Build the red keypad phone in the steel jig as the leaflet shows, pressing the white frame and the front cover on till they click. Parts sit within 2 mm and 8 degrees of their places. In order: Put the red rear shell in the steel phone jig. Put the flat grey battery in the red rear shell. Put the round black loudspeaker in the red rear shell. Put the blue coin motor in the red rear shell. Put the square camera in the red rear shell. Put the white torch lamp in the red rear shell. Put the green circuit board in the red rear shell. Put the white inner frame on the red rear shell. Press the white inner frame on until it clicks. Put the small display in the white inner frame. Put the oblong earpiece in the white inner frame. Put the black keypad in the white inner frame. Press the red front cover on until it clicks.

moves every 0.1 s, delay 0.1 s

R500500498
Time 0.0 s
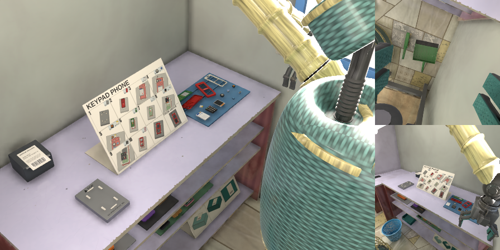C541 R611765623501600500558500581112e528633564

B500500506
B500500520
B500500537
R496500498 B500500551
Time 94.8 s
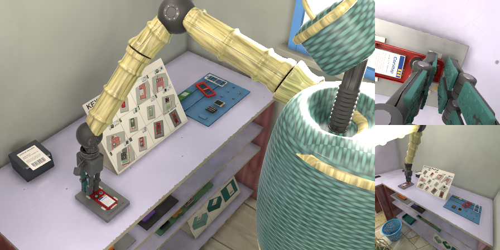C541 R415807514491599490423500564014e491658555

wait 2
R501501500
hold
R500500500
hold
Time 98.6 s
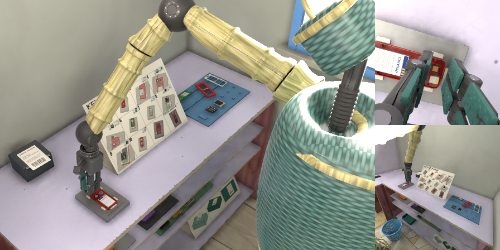C541 R417803514492599490425500566047e493653556

R527497514501514500500
R533500517501516500500
R537500520501518500500e506472487
R542500525502521500500e505471481
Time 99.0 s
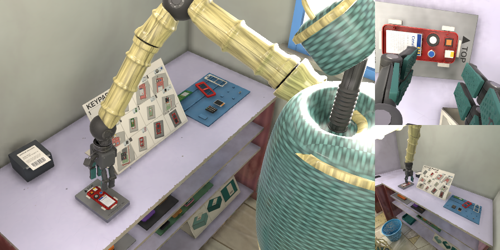C541 R429802521489599493441499580063e496641551

R545500530502524499500e503471476
R545501532501524499500
R543500535502524499500
R541501538502524499500
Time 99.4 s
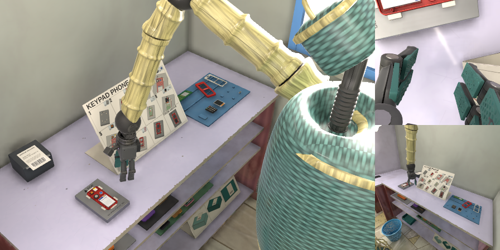C541 R449802535488599499472497596063e497630541

R540500539502525498500
R539500541501525498500
R538501541501524498500
R539501541502524498500
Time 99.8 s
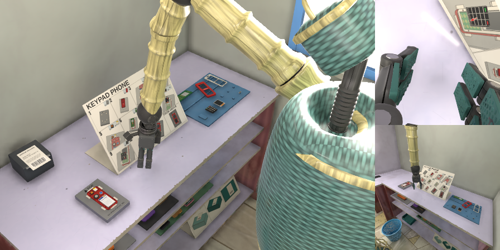C541 R466802552490599505509496599063e500627542

R539500541502524498500
R539500540501524498500
R539500540501524498500
R539501542501524498500
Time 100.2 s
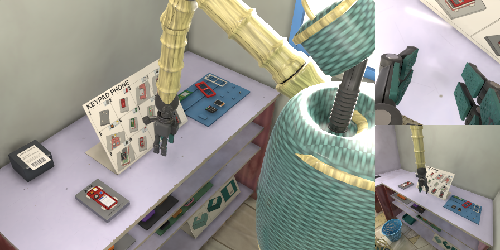C541 R483802570496599510545493589063e505626549

R538500542501524498500
R537500542501525498500
R536500543500525498500
R533500545500524497500
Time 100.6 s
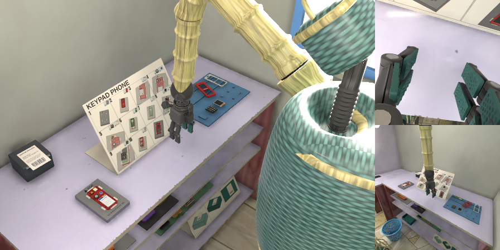C541 R500802588502599511574491567063e514626563

R531500547500524497500e528505532
R529500547500524498500
R527499549500524498500
R522499551500524498500
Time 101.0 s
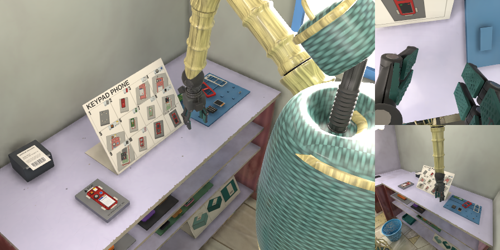C541 R513802608509599508593489536063e528629577

R516500552500525498500
R510500554499525498500
R504499555499524499500e517519524
R497499554500524499500e511522521
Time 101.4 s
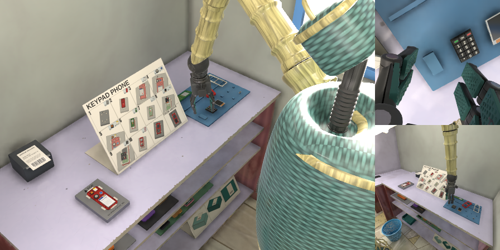C541 R519802632514599503599486499063e537636588

R489499552500524498500
R477499548499524499500
R468499542499523499500
R466498531499521499500
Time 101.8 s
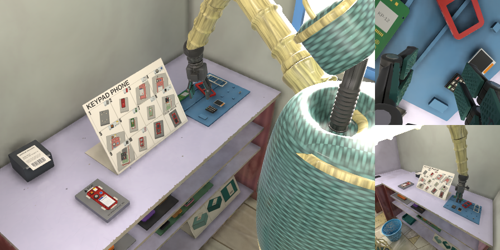C541 R512802654516599495592484464063e535649594

R466500520500518500500
R470505511500514500500
R476511505500510500500
R482515502500508501500
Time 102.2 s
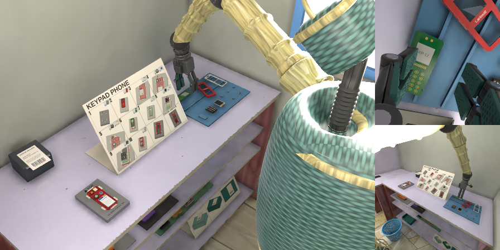C541 R499804663516598490580482442063e528661594

R488516502500506501500
R494512500
R498508499
R500503499
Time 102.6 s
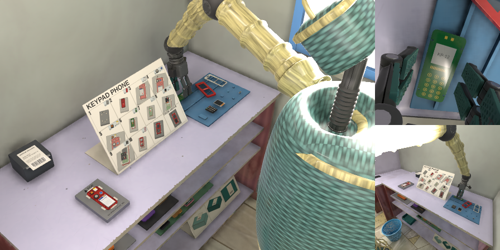C541 R494810663514598488575482437063e526668595

hold
hold
hold
hold
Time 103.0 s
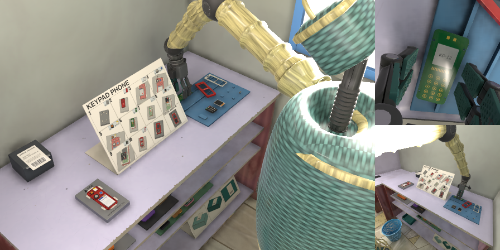C541 R494811663514598489576482437063e526668595

R500501499
R500503499
R501504499
R501503499
hold
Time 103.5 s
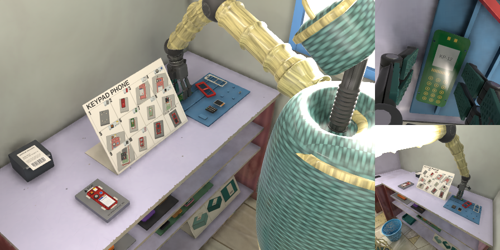C541 R495812663514598489576482437063e526669595

R500500499
hold
hold
hold
R500499499501500500481
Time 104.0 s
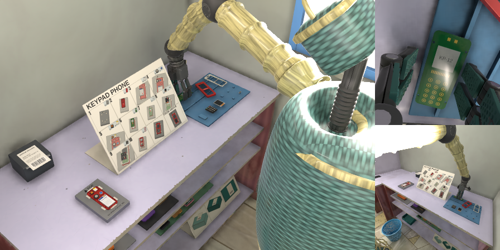C541 R495813663514598489576482437063e526669595

hold
R500499499500500499500
R500499499
R500499499500500500500
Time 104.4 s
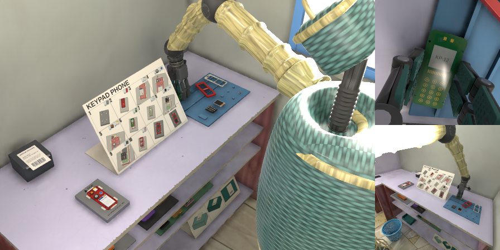C541 R495813663515598489575482437046e525669595

R500499499500500500497
hold
hold
R500493499
R501486499
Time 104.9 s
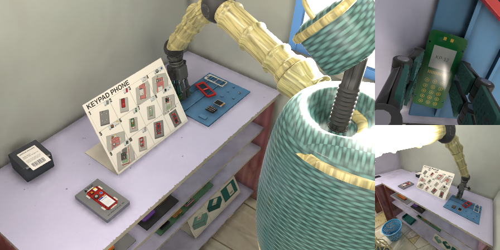C541 R494812663515598489575482437046e525669594

R507479497501498501500
R514477494500497500500
R521482491500495500500e516473501
R527491488500493500500e517476502
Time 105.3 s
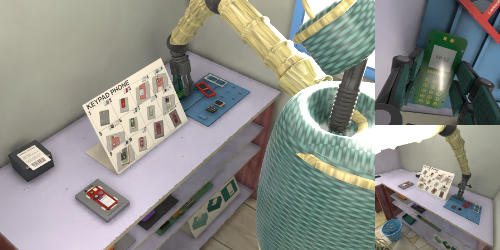C541 R500804661515598491578483440046e530658594

R532497483500492501500
R533499477500491501500
R531499466501490501500
R526499456501488500500
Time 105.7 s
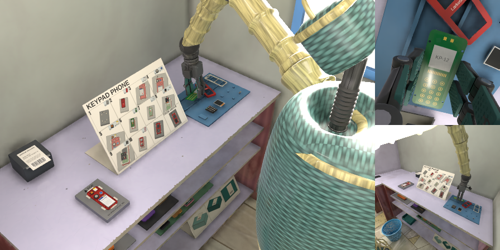C541 R514804651513599493586485452046e537647594

R516498449501488500500
R505498446500488501500
R495499446500488501500
R488500447500488501500e486487483
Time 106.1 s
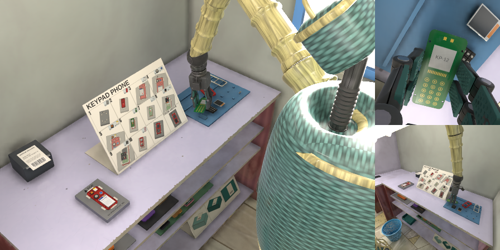C541 R517803629513599497594487468046e534636586

R483500449500488501500e483489481
R480500451499488501500e480490479
R476500451499488501500e478492477
R474499451500488501500
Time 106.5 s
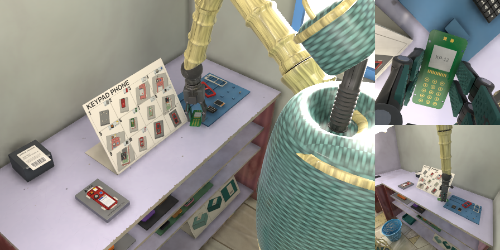C541 R509803607512599499598488486046e525631577

R472499452500488501500
R471499453499488502500
R470499455499488502500
R469499456499488502500
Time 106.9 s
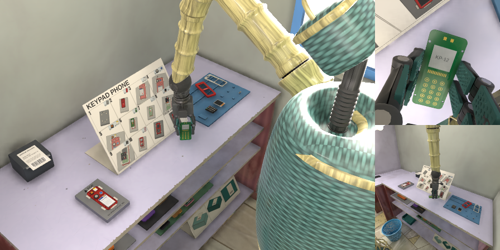C541 R496803587510600501599490504046e513629564

R467499456499488501500
R466499457499488501500
R465499458500488502500
R465500459500488502500
